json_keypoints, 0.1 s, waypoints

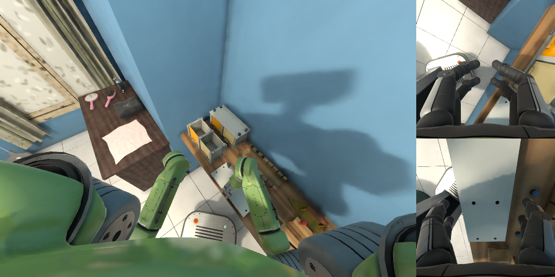R 320 -100 891, 0 0 -100, 71 -70 0, 126, tips 18 -74 147, 18 74 147, -18 74 147, -18 -74 147. L 333 191 937, 22 12 -97, 94 -27 18, 20, tips 19 18 147, 18 -18 147, -18 -18 147, -18 18 146. Base. Camera 100 12 1651, 54 9 -84, 17 -99 0
{"right": {"points": [319.9, -100.2, 1010.9, 267.7, -49.0, 891.0, 371.4, -151.9, 890.9], "thumb": [18.4, -73.9, 146.7], "index": [18.4, 73.7, 146.7], "middle": [-18.4, 73.7, 146.7], "ring": [-18.4, -73.7, 146.7]}, "left": {"points": [306.5, 175.6, 1053.4, 352.4, 185.0, 941.1, 314.2, 196.0, 933.7], "thumb": [18.8, 18.3, 146.9], "index": [18.4, -18.1, 146.9], "middle": [-18.4, -17.9, 146.5], "ring": [-18.4, 17.8, 146.3]}, "base": [0.0, 0.0, 0.000]}

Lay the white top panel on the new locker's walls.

{"right": {"points": [321.2, -100.0, 981.8, 269.1, -48.7, 861.8, 372.6, -151.8, 861.7], "index": [18.4, 73.6, 146.7], "middle": [-18.4, 73.6, 146.7]}, "left": {"points": [306.6, 176.0, 1053.3, 352.7, 185.4, 941.0, 314.1, 196.5, 933.5], "index": [18.4, -18.8, 146.3], "middle": [-18.4, -17.8, 146.6], "ring": [-18.4, 17.2, 145.8]}, "base": [0.2, -0.7, 0.001]}
